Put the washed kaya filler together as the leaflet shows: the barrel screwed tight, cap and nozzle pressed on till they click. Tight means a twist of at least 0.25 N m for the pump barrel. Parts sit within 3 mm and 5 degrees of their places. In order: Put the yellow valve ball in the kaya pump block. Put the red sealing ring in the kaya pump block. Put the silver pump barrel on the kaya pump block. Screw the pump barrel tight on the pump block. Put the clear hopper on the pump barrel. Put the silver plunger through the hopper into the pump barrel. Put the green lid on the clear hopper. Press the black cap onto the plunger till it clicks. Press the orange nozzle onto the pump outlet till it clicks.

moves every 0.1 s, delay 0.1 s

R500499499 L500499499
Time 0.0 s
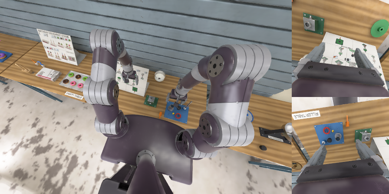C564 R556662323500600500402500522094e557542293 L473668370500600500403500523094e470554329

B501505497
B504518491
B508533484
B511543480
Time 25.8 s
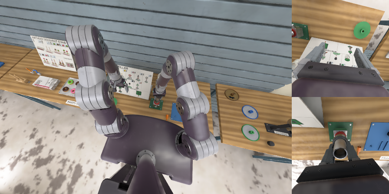C564 R530692344500600500600500498038e537569321 L455668351500600500403500524094e459547322

hold
hold
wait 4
R501498498 L501498498
hold
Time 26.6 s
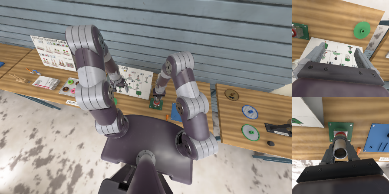C564 R530692344500600500600500500038e537570321 L455668351500600500403500523094e459547322

R501498499
L501499498
hold
hold
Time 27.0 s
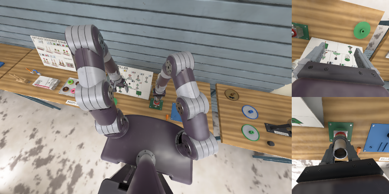C564 R530692344500600500600500500038e537570321 L455668351500600500403500523094e459547321

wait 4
R501504498
R501511498
R501513498
R501512499
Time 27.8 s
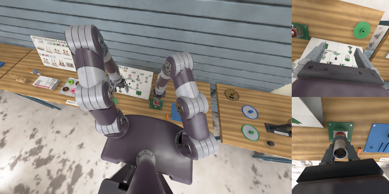C564 R530695344500600500600500500038e537572322 L455668351500600500403500523094e459547321

R501509499
R501507498
hold
hold
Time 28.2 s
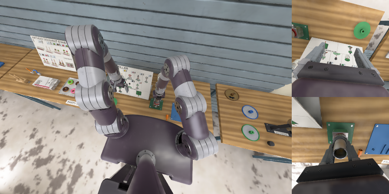C564 R530700344500600500600500500038e537576324 L455668351500600500403500523094e459547321

hold
R501499499500523500500
R501499499500546500500
R501498499500555500500
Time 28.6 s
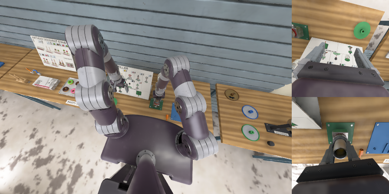C564 R530700344500600500599500487038e537576324 L455668351500600500403500523094e460547321

R501498500500556500500
R502498499500556500500
R502498499500556500500
R502498499500556500500
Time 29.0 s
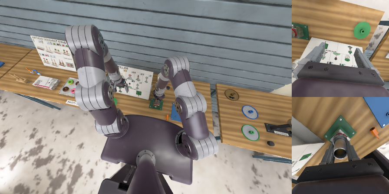C564 R530700344500600500558500419038e537577324 L455668351500600500403500523094e460547321

R502498499500556500500
R502497499500556500500
R502497499500556500500
R502497499500556500500
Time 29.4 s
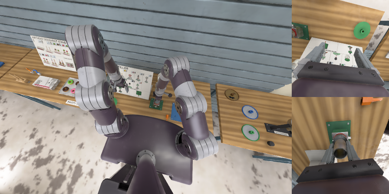C564 R530700344500600500470500405038e537577324 L455668351500600500403500524094e460547321

R502497499500557500500
R502497498500556500500
R502497498500556500500
R502497498500556500500
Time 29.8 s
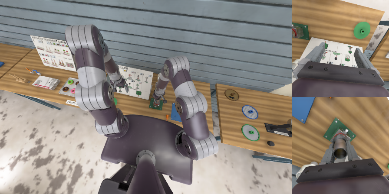C564 R530701344500600500414500449038e537577324 L455668351500600500403500524094e460547321

R502497498500556500500
R501497498500556500500
R501497498500557500500
R501497498500557500500
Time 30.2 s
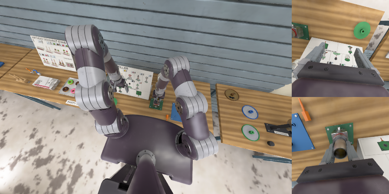C564 R530701344500600500404500529038e537577323 L455668351500600500403500523094e460547321

R501497498500557500500
R501497498500556500500
R501497498500556500500
R501497499500556500500
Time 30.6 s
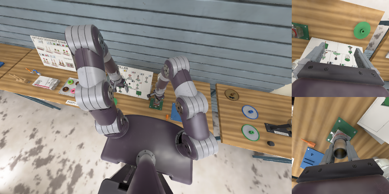C564 R530701344500600500457500590038e537577323 L455668351500600500403500523094e460547321

R501497499500556500500
R501497499500556500500
R501497499500556500500
R501497499500557500500
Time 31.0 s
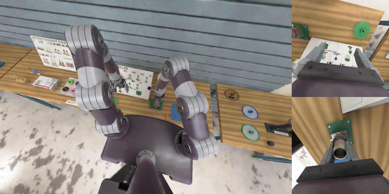C564 R531701344500600500537500593038e537577323 L455668351500600500403500523094e460547321

R501497499500553500500
R501497499500533500500
R501497499500512500500
hold
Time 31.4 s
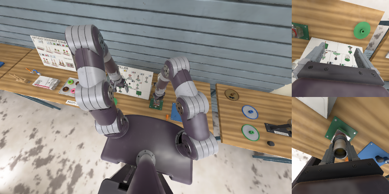C564 R531701344500600500588500548038e537577323 L455668351500600500403500523094e460547321

hold
R501498499500500500500
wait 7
R501498499500499500514
R501499499500497500511
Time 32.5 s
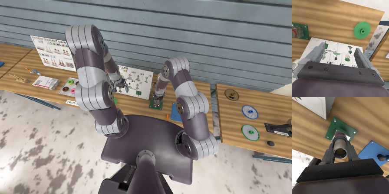C564 R530701344500600500589500545038e537577323 L455668351500600500403500523094e460547321

R501498499500490500500
R501499499500473500500
R500499499500457500500
R500499499500449500500
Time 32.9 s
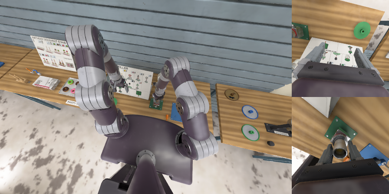C564 R530701344500600500579500562049e537577323 L455668351500600500403500524094e459547321

R501499499500447500500
R501499499500447500500
R501499499500447501500
R500499498500447501500
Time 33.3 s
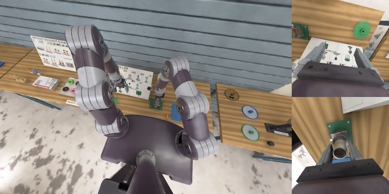C564 R530700344500600500515500599049e537577323 L455668351500600500403500523094e460547321

R501500498500447500500
R501500499500447500500
R501499499500447500500
R500499499500447500500
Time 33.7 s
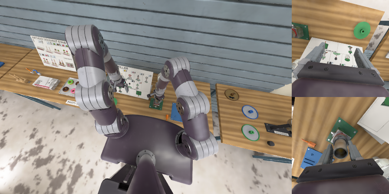C564 R530701344500600500441500580049e537577323 L455668351500600500403500523094e459547321

R500499499500447500500
R501499499500447500500
R501499499500448500500
R501499499500448500500
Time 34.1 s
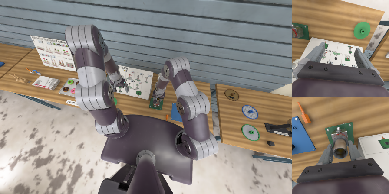C564 R530700344500600500401500515049e537577323 L455668351500600500403500523094e460547321

R501499499501447500500
R501499499501447500500
R500499499500447500500
R500499499500447500500
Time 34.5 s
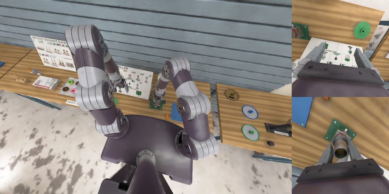C564 R530700344500600501419500441049e537577323 L455668351500600500403500523094e459547321

R501500499500447500500
R501499499500447500500
R501499499500447500500
R500499499501447500500
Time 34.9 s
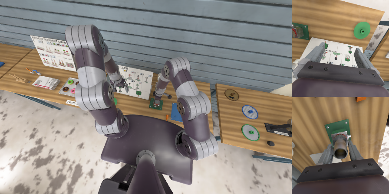C564 R530701344500600500484500401049e537577323 L455668351500600500403500523094e459547321

R501499499501447500500
R501499499500447500500
R501499499500447500500
R501500498500447500500e499499503 Le500500499
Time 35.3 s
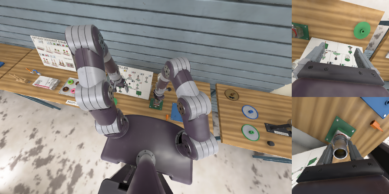C564 R530700344500600500558500419049e537577322 L455668351500600500403500523094e460547321

R500499499501447500500
R500499499501447500500
R501500499500450500500
R501500499500468500500
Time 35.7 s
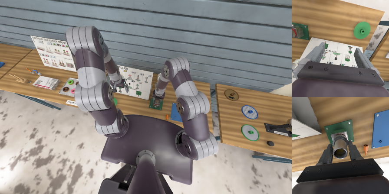C564 R530701344500600501599500483049e537578323 L455668351500600500403500523094e460548321

hold
hold
hold
R501499499500502500479
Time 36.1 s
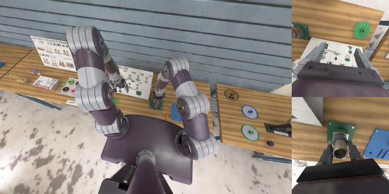C564 R530701344500600500599500511049e537578323 L455668351500600500403500523094e460548321

R501499499500507500500
R501499499500524500500
R501499498500542500500
R501499498500552500500
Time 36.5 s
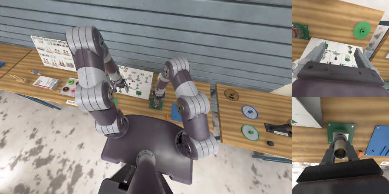C564 R530701344500600500600500495037e537578323 L455668351500600500403500523094e460548321

R501499498500553500500
R501499498500554500500
R501499498500553500500
R501499499500553500500
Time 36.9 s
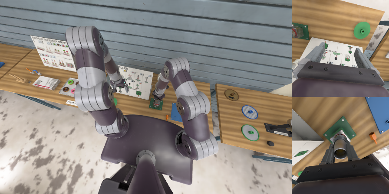C564 R530701344500600500561500421037e537578323 L455668351500600500403500524094e460548321

R501499499500553500500
R500499499500554500500
R500499499500554500500
R500499499500553500500
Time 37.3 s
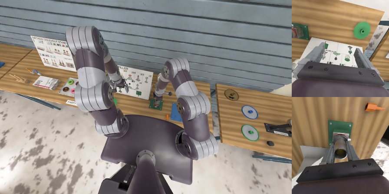C564 R530701344500600500497500400037e537578323 L455668351500600500403500523094e460548321

R501499499500553500500
R501499499500553500500
R501499499500554500500
R501499499500553500500
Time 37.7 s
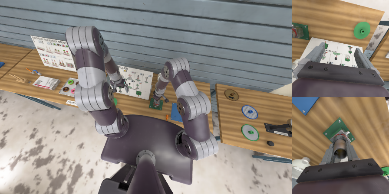C564 R530701344500600500427500432037e537578323 L455668351500600500403500523094e460548321

R501499499500553500500
R501499500500553500500
R501499500500554500500
R501499500500554500500
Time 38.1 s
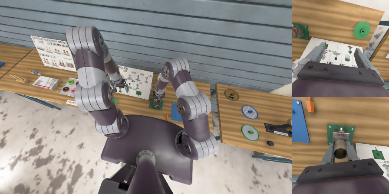C564 R530701344500600500400500503037e537578323 L455668351500600500403500523094e460548321

R501499500500553500500
R501499500500553500500
R501499499500553500500
R502499499500554500500
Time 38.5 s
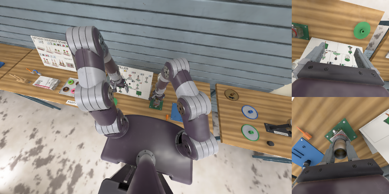C564 R530701344500600500432500573037e537578323 L455668351500600500403500524094e460548321

R502499499500554500500
R502499499500553500500
R502499499500553500500
R502499499500553500500
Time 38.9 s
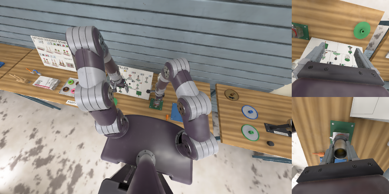C564 R530702344500600500503500600037e538578322 L455668351500600500403500523094e460548321

R502499499500554500500
R502499499500554500500
R502499499500550500500
R502498498500532500500
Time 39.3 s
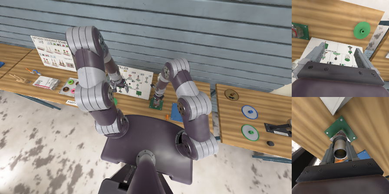C564 R530702344500600500573500568037e538579322 L455668351500600500403500524094e460548321

hold
hold
R501498498500500500500
hold
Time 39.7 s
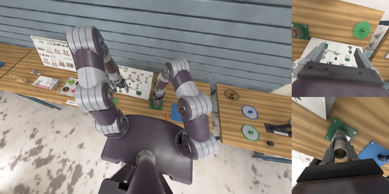C564 R530702344500600500589500545037e537578322 L455668351500600500403500523094e460548321

hold
R501498498500496500514
R501498498500490500512
R501499499500473500500
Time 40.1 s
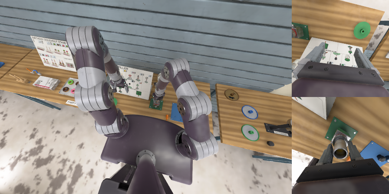C564 R530701344500600500588500548051e537578322 L455668351500600500403500523094e460548321

R501500499500456500500
R501500499500448500500
R501499499500447500500
R501499499500448500500
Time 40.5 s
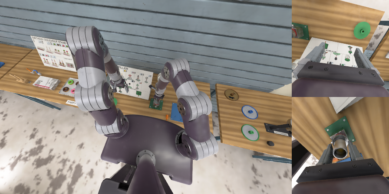C564 R530702344500600500534500594049e537578322 L455668351500600500403500523094e460548321

R500499499500447500500
R500499499500447500500
R501499499500447500500
R501499499500447501500
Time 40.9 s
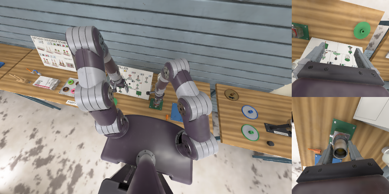C564 R530701344500600500458500591049e537578322 L455668351500600500403500523094e460548321

R501499499500447501500
R501499499500447500500
R500499499500447500500
R500499499500447500500
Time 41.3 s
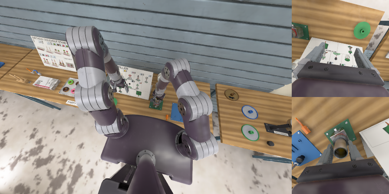C564 R530701344500600500410500544049e537578322 L455668351500600500403500523094e459548321

R501499499500446500500
R501499499500447500500
R501500499500447500500
R501500499501447500500
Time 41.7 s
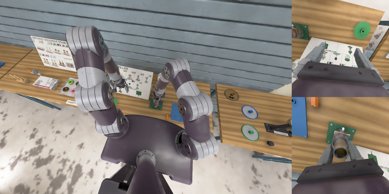C564 R530701344500600500406500467049e538578322 L455668351500600500403500523094e460548321

R501499499501447500500
R500498499500447500500
R500499499500447500500
R501500499500447500500
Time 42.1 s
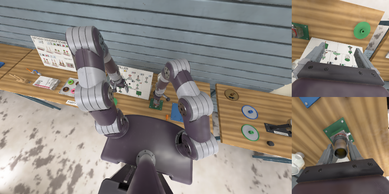C564 R530701344500600500456500410049e538578322 L455668351500600500403500523094e460548321

R501500498501447500500
R501499498501447500500
R501499499500446500500
R501499499500447500500
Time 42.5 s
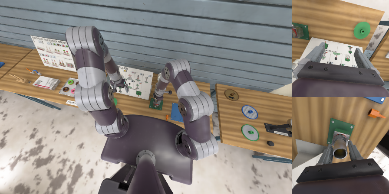C564 R530701344500600500532501405049e538579321 L455668351500600500403500523094e460548321

R500499499500447500500e499499503 Le500500499
R500499499501448500500
R501500499501447500500
R501499499500447500500
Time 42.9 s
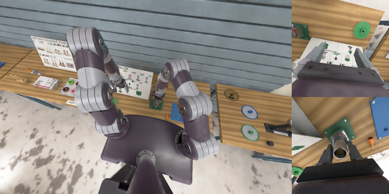C564 R530702344500600500589500455049e537579322 L455668351500600500403500523094e460548321

R501499499500450500500
R500499499500469500500
R500499499500488500500
hold
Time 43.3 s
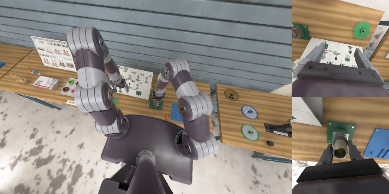C564 R530702344500600500599500512049e537579322 L455668351500600500403500523094e460548321

hold
R501499499501503500479
R501499499501507500500
R501500499500524500500
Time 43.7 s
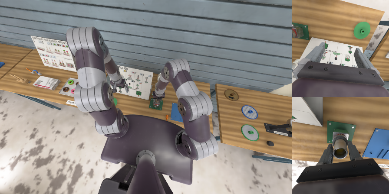C564 R530702344500600501600500507038e537579322 L455668351500600500403500523094e460548321

R501500499500543500500
R501500499500552500500
R501500499500553501500
R501500499500554500500
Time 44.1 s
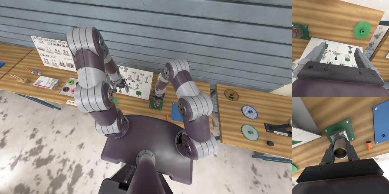C564 R530702344500600500587500451038e537579322 L455668351500600500403500523094e460548321

R501500499500554500500
R501500499500553500500
R501500499500553500500
R501500499500553501500
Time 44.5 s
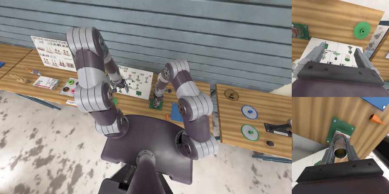C564 R530702344500600500526500403038e537579322 L455668351500600500403500523094e460548321

R501499499500553501500
R501499499500554500500
R501499499500553500500
R501499499500553500500
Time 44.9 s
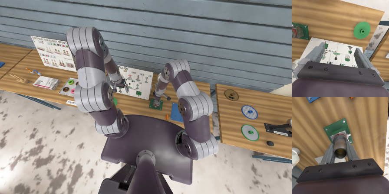C564 R530702344500600500450500413038e538579322 L455668351500600500403500523094e460548321

R501499499500553500500
R501499499500554500500
R501499499500554500500
R501499499500554500500
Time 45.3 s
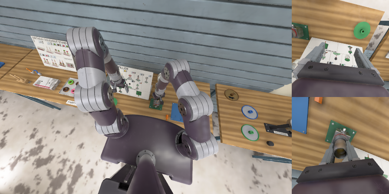C564 R530702344500600500403500475037e538579322 L455668351500600500403500523094e460548321

R501499499500553500500
R501499500500553500500
R501499500500553500500
R501499500500553500500
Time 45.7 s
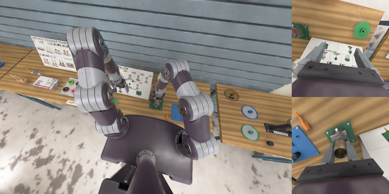C564 R530702344500600500414500550037e538579322 L455668351500600500403500523094e460548321

R501499499500553500500
R502499499500553500500
R502499499500554500500
R502499499500554500500
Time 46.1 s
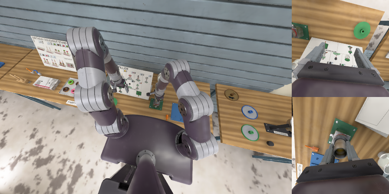C564 R530702344500600500474500597037e538579321 L455668351500600500403500523094e460548321

R502499499500553500500
R502499499500553500500e499499504 Le500500499
R502499499500553500500
R501499499500554500500
